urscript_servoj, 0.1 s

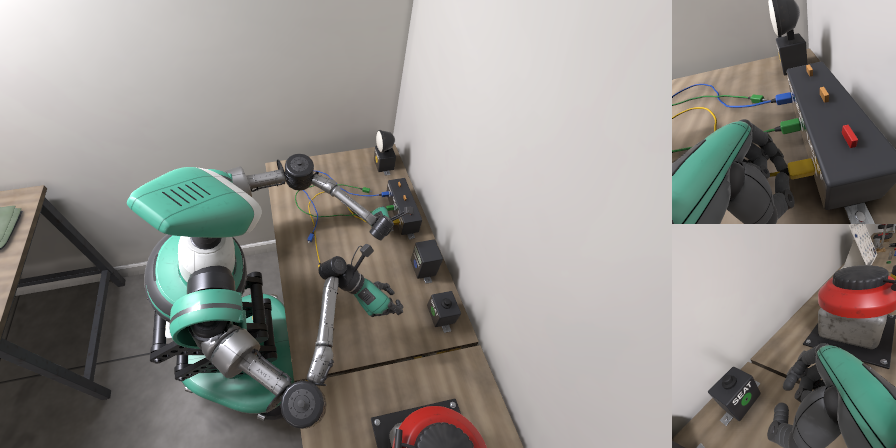R joints 98 54 -78 126 -145 106 -29, 568 -199 174, 69 19 -70, 26 -97 0, 7, tips 18 31 106, 18 63 108, 6 44 74, -10 40 66, -22 39 60. L joints 102 15 -99 67 -126 104 -22, 668 147 29, 43 7 -90, 15 -99 0, 0, tips 16 -39 105, 19 -54 107, 7 -45 63, -10 -43 56, -22 -42 51. Torso joints 157. Base. Camera 312 -621 1185, 11 57 -81, 98 -20 0
servoj([1.7119, 0.9344, -1.3551, 2.2072, -2.5253, 1.8568, -0.5127]) # right
rq_move(236) # right
set_thumb([0.018, 0.031, 0.106]) # right
set_index([0.018, 0.063, 0.108]) # right
set_middle([0.006, 0.044, 0.074]) # right
set_ring([-0.010, 0.040, 0.066]) # right
set_little([-0.022, 0.039, 0.060]) # right
servoj([1.7759, 0.2558, -1.7263, 1.1699, -2.1977, 1.8113, -0.3779]) # left
rq_move(255) # left
set_thumb([0.016, -0.039, 0.105]) # left
set_index([0.019, -0.054, 0.107]) # left
set_middle([0.007, -0.045, 0.063]) # left
set_ring([-0.010, -0.043, 0.056]) # left
set_little([-0.022, -0.042, 0.051]) # left
set_torso([0.157])
set_base([0.000, 0.000, 0.0000])

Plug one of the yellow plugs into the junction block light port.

servoj([1.7102, 0.9324, -1.3570, 2.1998, -2.5266, 1.8515, -0.5149]) # right
rq_move(235) # right
set_thumb([0.018, 0.031, 0.107]) # right
set_little([-0.021, 0.038, 0.059]) # right
servoj([1.7743, 0.2338, -1.7277, 1.1189, -2.2021, 1.7908, -0.4042]) # left
rq_move(254) # left
set_thumb([0.021, -0.062, 0.089]) # left
set_index([0.025, -0.030, 0.089]) # left
set_little([-0.021, -0.042, 0.051]) # left
set_base([0.000, 0.000, -0.0003])
